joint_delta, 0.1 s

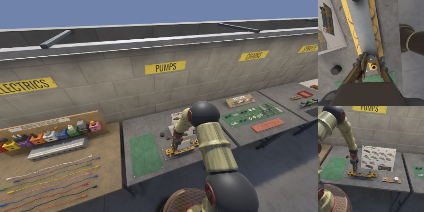R joints -9 22 43 94 0 21 88, 521 76 106, 0 0 -100, -98 -18 0, 27. Torso joints 415. Base. Camera 62 197 1058, 72 5 -69, 7 -100 0

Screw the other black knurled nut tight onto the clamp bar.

R499501500499499500812473 B500500500
